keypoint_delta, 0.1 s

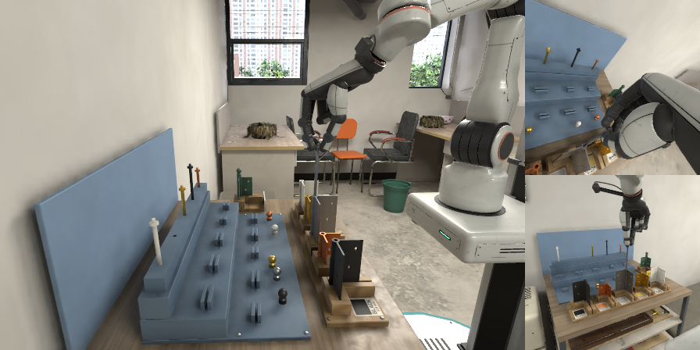R 133 137 715, -6 100 4, -73 -7 68, 3, tips 22 54 176, 34 80 178, 9 77 178, -14 61 80, -31 60 72. Base. Camera 359, 0 29 96, 100 0 0

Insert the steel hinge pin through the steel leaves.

R501527501496499502503500496t499509498i499495498m500495498r500500500l501500500 B500500500
